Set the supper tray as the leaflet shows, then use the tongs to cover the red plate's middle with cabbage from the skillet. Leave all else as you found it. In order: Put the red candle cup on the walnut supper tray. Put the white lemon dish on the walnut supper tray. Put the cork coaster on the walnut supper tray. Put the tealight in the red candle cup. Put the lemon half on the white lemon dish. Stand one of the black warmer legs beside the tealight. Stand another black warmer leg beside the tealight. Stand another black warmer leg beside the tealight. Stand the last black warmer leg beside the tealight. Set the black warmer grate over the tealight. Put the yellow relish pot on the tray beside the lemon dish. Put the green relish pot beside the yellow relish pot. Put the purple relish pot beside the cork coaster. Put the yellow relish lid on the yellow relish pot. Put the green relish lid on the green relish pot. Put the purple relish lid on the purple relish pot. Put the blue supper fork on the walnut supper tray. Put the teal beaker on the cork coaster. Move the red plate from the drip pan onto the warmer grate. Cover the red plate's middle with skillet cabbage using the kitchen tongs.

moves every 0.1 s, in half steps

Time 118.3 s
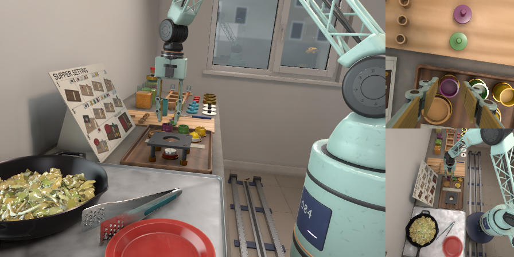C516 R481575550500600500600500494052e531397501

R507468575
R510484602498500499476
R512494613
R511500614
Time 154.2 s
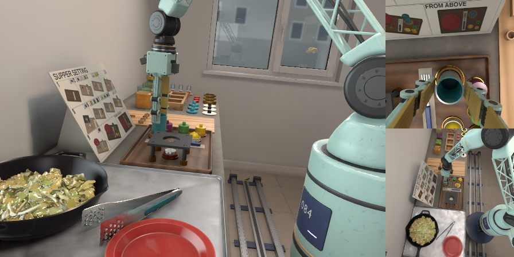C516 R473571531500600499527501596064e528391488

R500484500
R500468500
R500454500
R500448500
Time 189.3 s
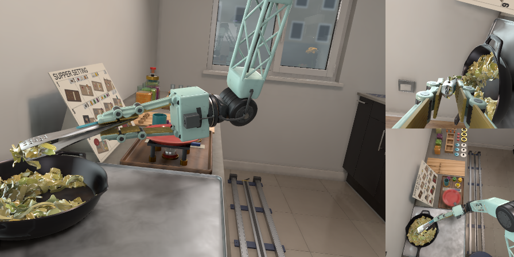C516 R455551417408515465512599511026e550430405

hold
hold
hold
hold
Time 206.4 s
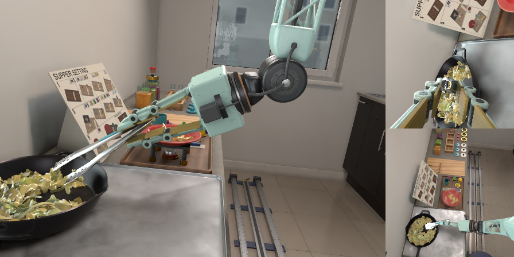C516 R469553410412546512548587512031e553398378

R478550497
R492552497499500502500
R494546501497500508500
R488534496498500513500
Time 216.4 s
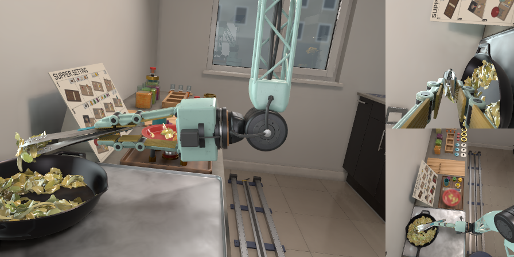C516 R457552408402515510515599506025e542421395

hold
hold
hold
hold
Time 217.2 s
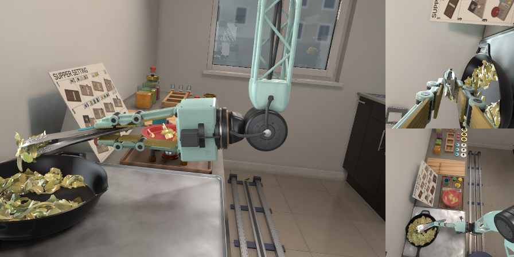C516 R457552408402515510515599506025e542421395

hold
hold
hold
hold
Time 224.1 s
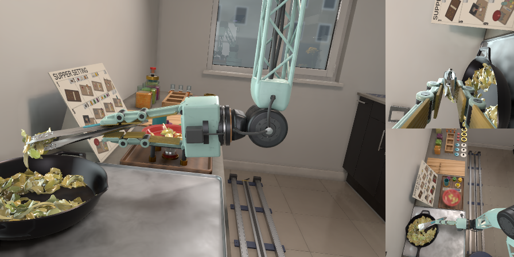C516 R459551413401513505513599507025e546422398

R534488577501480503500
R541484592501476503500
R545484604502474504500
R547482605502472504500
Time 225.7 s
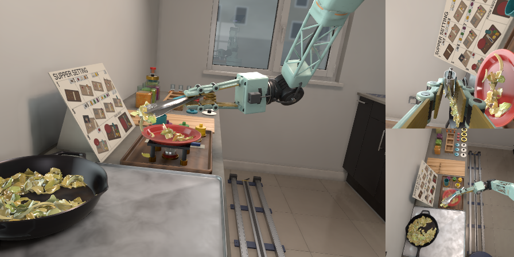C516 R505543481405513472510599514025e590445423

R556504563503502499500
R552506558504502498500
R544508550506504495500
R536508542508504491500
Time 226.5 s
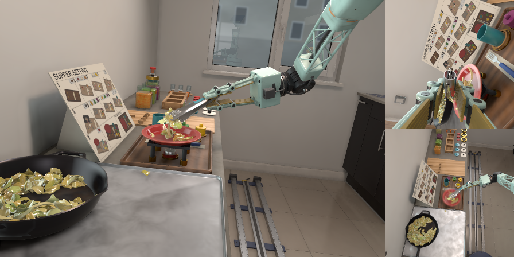C516 R520546498407526475520595522025e600452426

R504502505
hold
hold
hold
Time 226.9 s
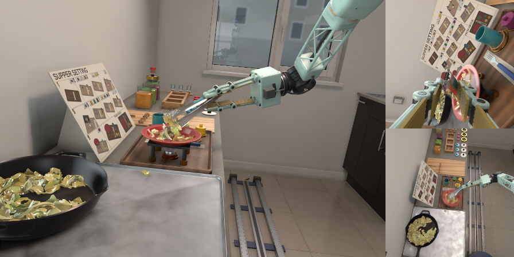C516 R520546498407526476521595523034e600451426

hold
R498498499501500498500
R493486495506500492500
R486472488511500484500
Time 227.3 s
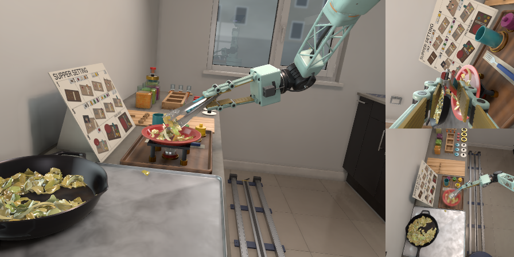C516 R519545498408530476524594525034e599449425

R478458482519500476500
R472452478522500472500
R468450476523498467500
R468452476523498467500
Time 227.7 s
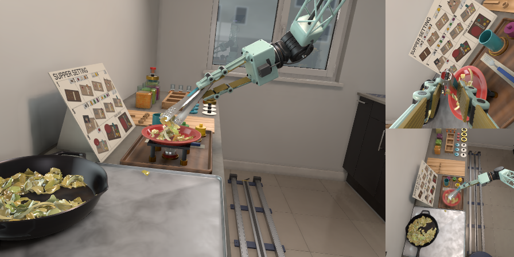C516 R513535493416551483542582540034e593427413

R470446480522498469500
R477440484520500470500
R485446490517500475500
R490462493511500484500
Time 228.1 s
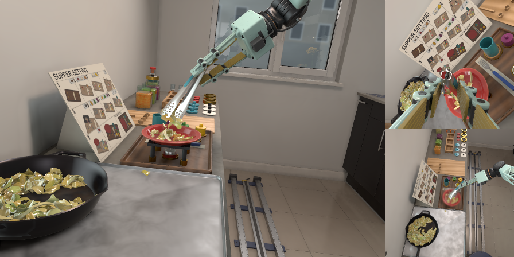C516 R509524490427568492556566550034e585408398

R497484498
R498494499501500498500
hold
hold
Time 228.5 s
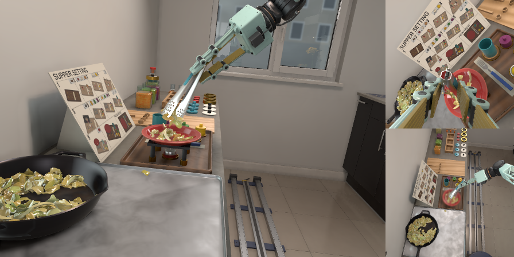C516 R508523490429570493557564551034e584405395

hold
hold
hold
hold
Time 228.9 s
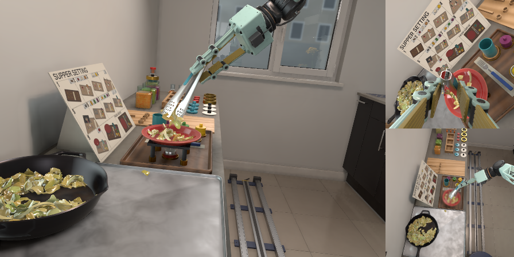C516 R508523490428569493557564551034e584405395

hold
hold
hold
hold
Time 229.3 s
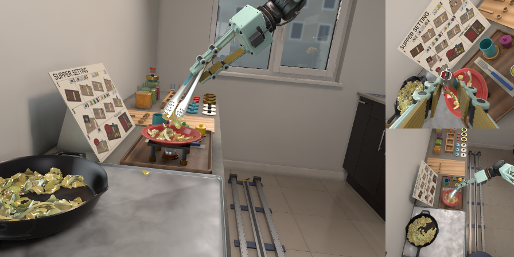C516 R508523490428569492557565551034e584405395

hold
R498498499503500495500
R497498498507500490500
R490496493513500485500
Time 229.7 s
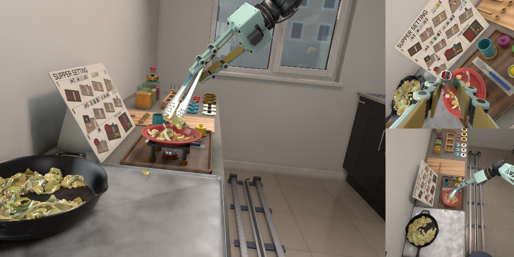C516 R508522489431573495560560553034e583403393

R490498493518500481500
R491496492517502483500
R493494495512502486500
R499482497
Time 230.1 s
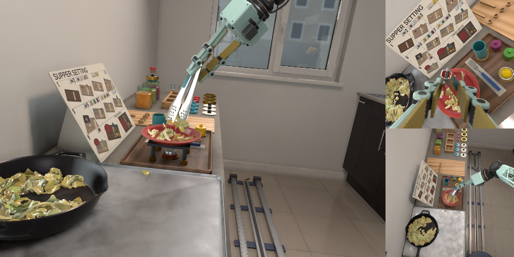C516 R506522488440580503566548558034e579396385

R500472500
R501498498
R497528501
R499512502
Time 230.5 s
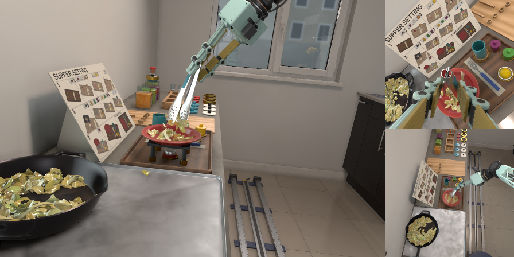C516 R506523488440580503566547558034e578396385

R502474501
R501480498
R500520500
R499528502
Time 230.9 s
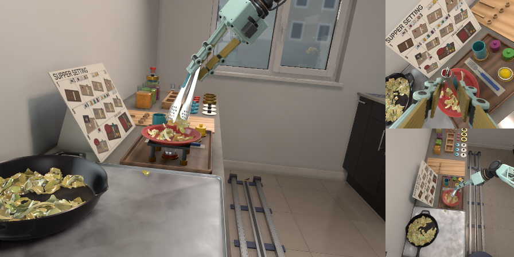C516 R506522488440580503566547558034e578396384

R500508500
hold
hold
hold
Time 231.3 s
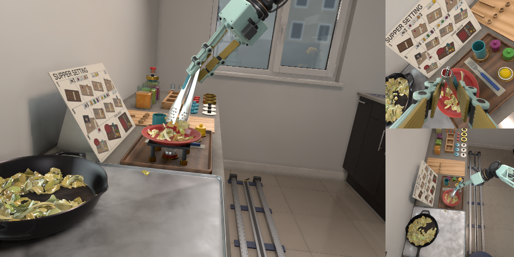C516 R506522488440580503566547558033e578396385

hold
hold
hold
hold
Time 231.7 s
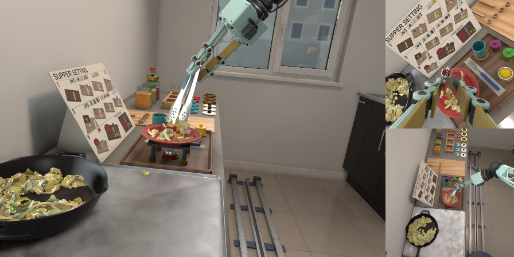C516 R506522488440580503566547558033e578396385

hold
hold
hold
hold
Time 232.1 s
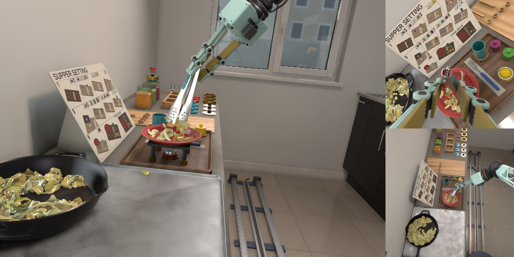C516 R506522488440580503566547558033e578396385

hold
R500500500500500500492
hold
hold
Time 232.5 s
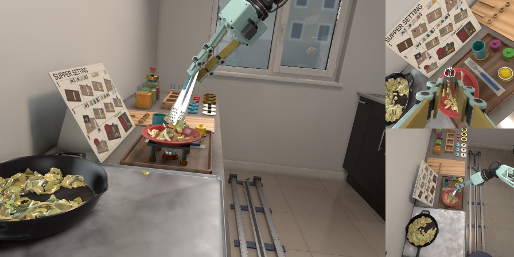C516 R506522488440580503566547558026e578396385

hold
R501500498
R503496492498502506500
R504492483496506512500
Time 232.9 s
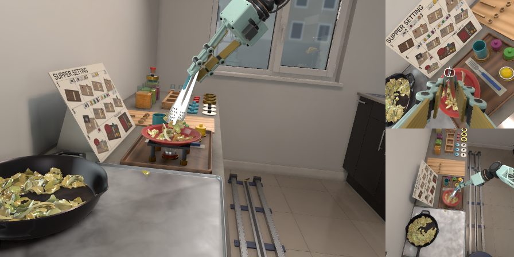C516 R506522487438578503566549557026e579396385

R502492465494508520500
R494494445490508525500
R478504426486506527500
R459512411485502526500
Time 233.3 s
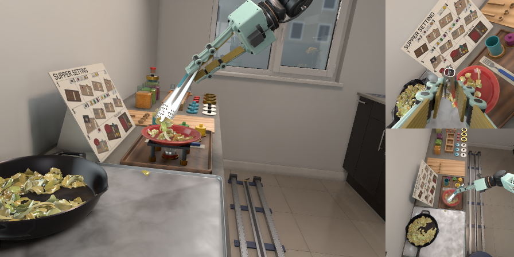C516 R503522474425567502559564549026e583392382

R446522409485498521500
R442524411486498517500
R439526416489498512500
R436528420493496507500
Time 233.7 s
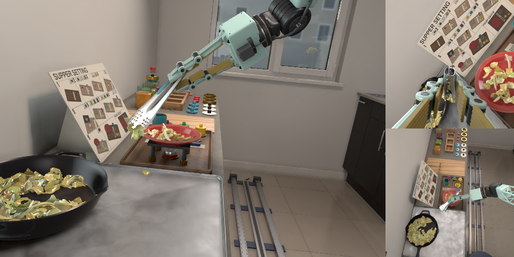C516 R491527456418558498551574544026e579391380

R437528422494496505500
R436528424494498505500
R437528422493498507500
R437528422493496507500
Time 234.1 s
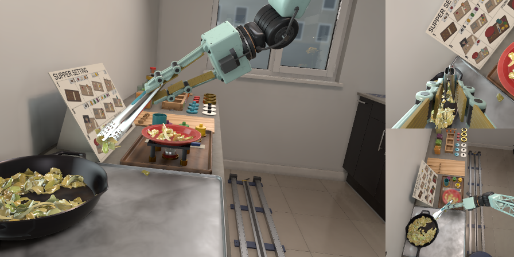C516 R477533439416554496548578541026e570391377

R439530426494498505500
R441530427494498505500
R455538445
R477552470498498503500
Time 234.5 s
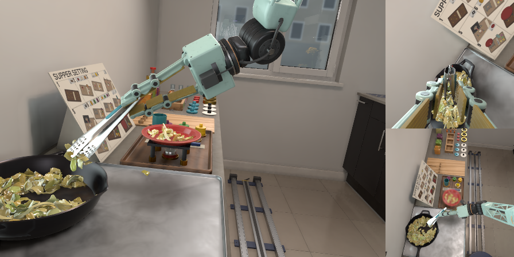C516 R467541426414551494545580539026e561394377

R498562489498498503500
R511566502
R516554511
R518538513
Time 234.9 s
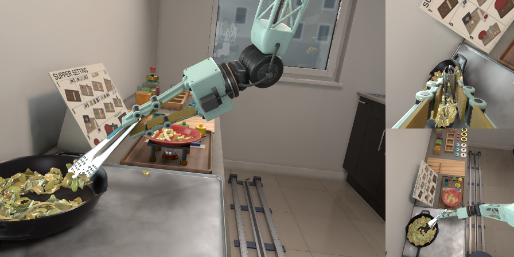C516 R469553427414550493544581539026e559403386

R520518514498496499500
R519502515497494498500
R519490515496494495500
R515484513495492494500
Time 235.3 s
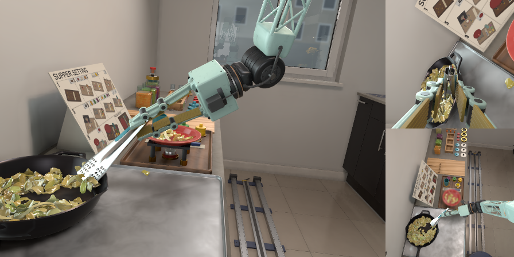C516 R472553430415552488544581539026e562405389

R515480513496492495500
R517482517495492497500
R519484515497494498500
R519486515497496498500
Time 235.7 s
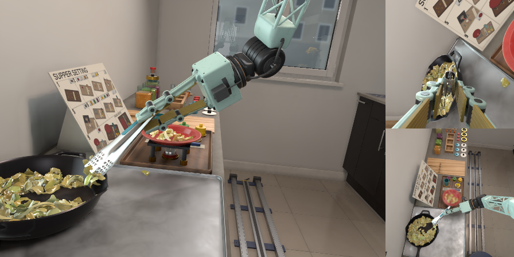C516 R476550433418554482544581539026e565404389

R515484510498496499500
R510480507
R497474498
R484470489500500500500
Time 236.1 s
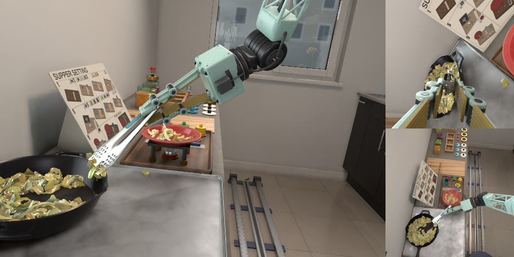C516 R477545434418554481544581539026e566402388

R469466478
R459464472
R463468472
R474480482
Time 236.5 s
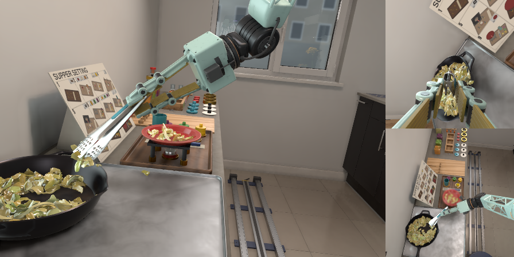C516 R469539428418555481545580539026e563397381

R487490494
hold
hold
hold
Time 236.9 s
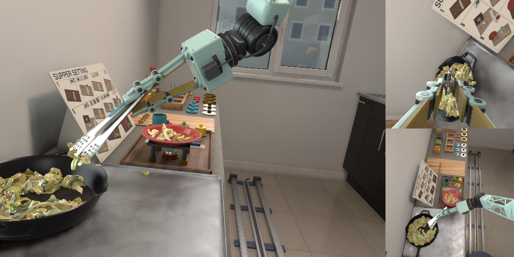C516 R469538428418554481544581539026e562396380

R497506508495492507505
R491516516493486510504
R485530529490478515500
R483534527487474518500
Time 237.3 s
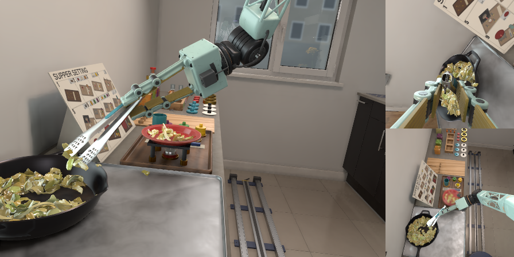C516 R466542432418547468534585540031e560405389

R481540528487474518500
R476538513491480516500
R469540488502490508500
R465542466511498498500
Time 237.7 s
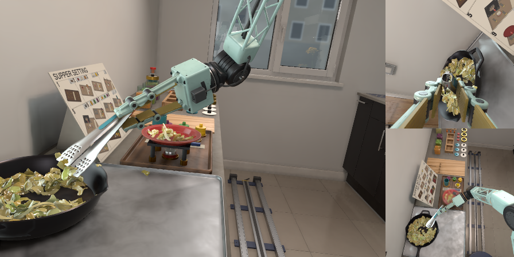C516 R461550433420541455522589540031e555423402

R470542462512502494500
R482544473
R494548488502502497500
R496550495500500500500
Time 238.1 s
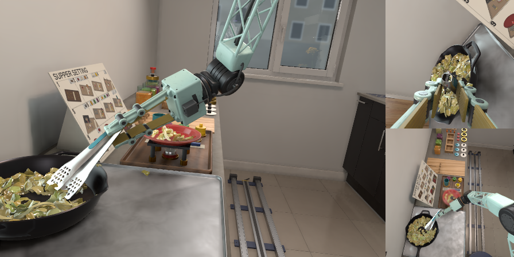C516 R457560428421545458525586544031e550424401

R493540493494500505500
R491532489489500509500
R486522478489500509500
R480516472491500506500
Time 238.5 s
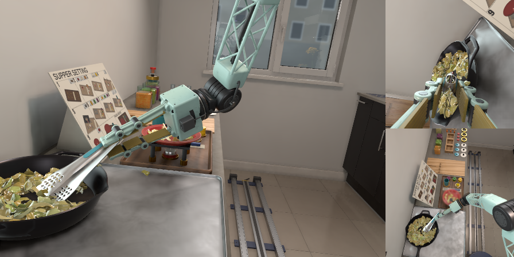C516 R455567424419537455520590538031e547433406

R476512469492502504500
R475508466495500504500
R473508465495500504500
R473506462
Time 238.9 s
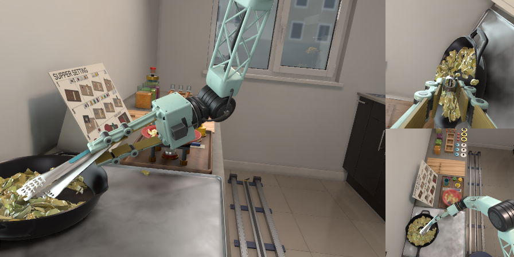C516 R449569417418533454518592534031e543436406

R472504463
R471500461499500502500
R471500461
R473500462
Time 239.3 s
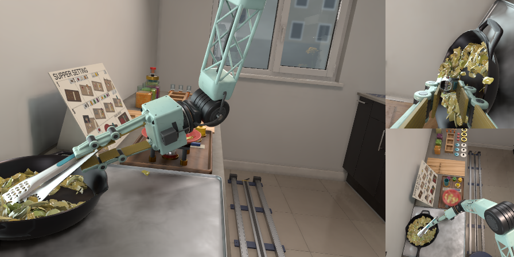C516 R444569409417532454518593533031e538435403

R475498466
R481500475
R489500488500498500500
hold
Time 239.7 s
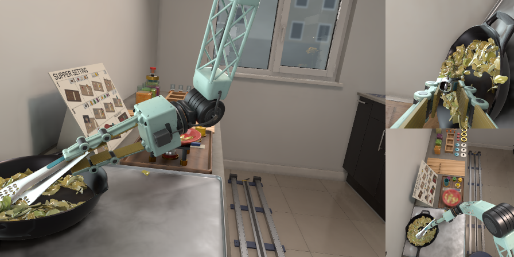C516 R441569405418533454518592534031e534434400

hold
R498500499498500499495
hold
hold
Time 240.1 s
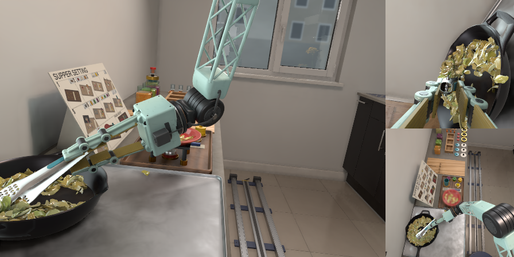C516 R440569405418534454519592534028e534433400

R498500499
R498498499499498502500
hold
hold
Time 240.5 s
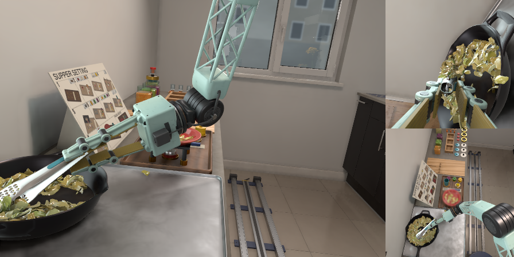C516 R440569405418533454518592534028e534434400

R498500499500500500496
R498500499500500500509
hold
hold
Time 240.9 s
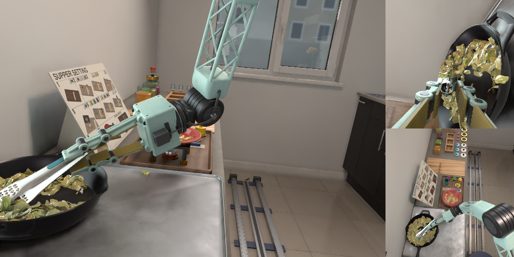C516 R440569405418534454519592534028e534433400

hold
hold
hold
hold
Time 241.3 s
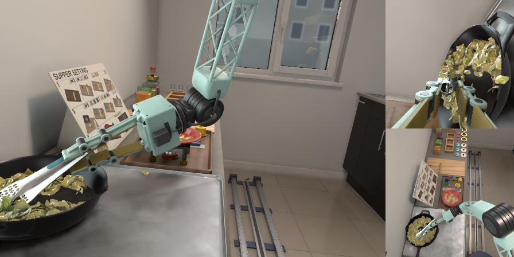C516 R440569405418534454519592534028e534433400

R500500500499500502496
hold
hold
hold
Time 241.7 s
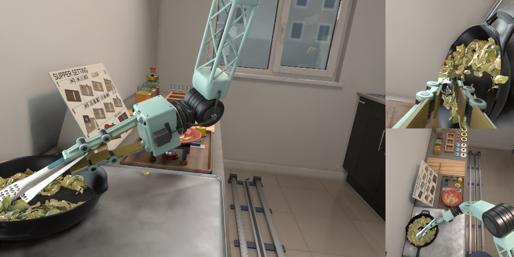C516 R440569405418533454518592534026e534434400

hold
hold
hold
R502496501498500503500
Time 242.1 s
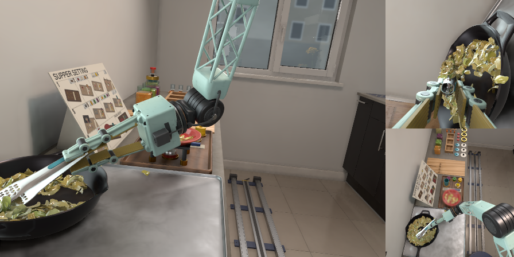C516 R440568405418533454518592534026e534433400

R505494506493500507500
R510490514488498511500
R514488519484498513500
R517478524485500511500
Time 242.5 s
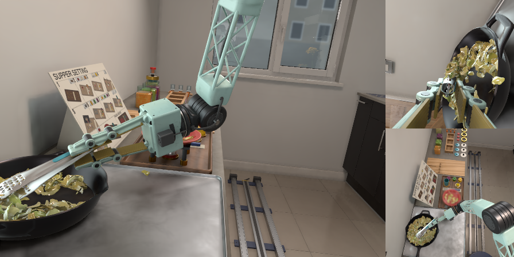C516 R443566408416524451512596526025e536438404

R521468529488500511500
R524460531492500509500
R528462537491500506500
R528458537493502507500
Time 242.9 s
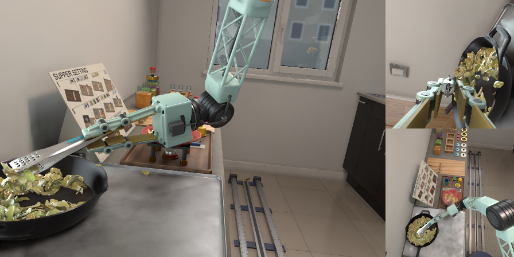C516 R448558415415517450508598520025e542439407

R525462537493500507500
R521468526494500505500
R514478519495500504500
R506488509
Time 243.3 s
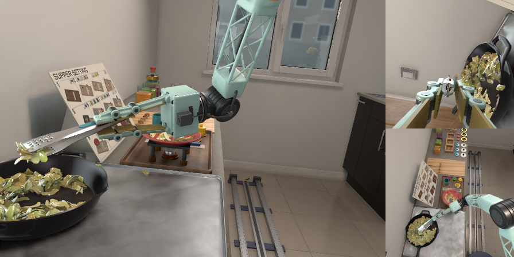C516 R452552420415513449506599516025e546439409

hold
hold
hold
R500500500499502502500
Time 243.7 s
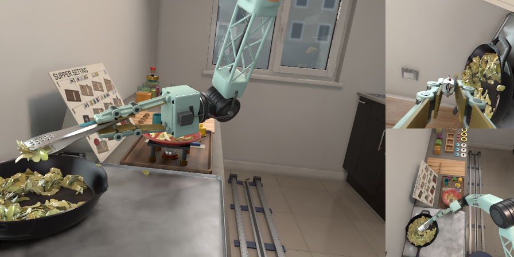C516 R452552421415513449505599516025e547439409

hold
R500500500499500502500
hold
hold
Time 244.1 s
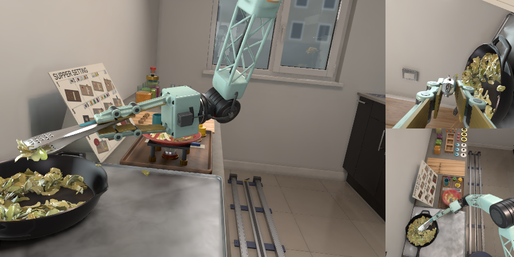C516 R452552421415512449504599515025e547439409

hold
hold
hold
hold
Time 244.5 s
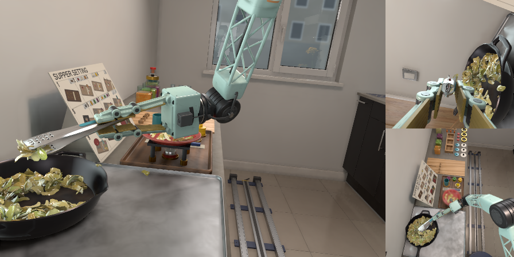C516 R452552421415512449504599515025e547439409

hold
hold
hold
hold
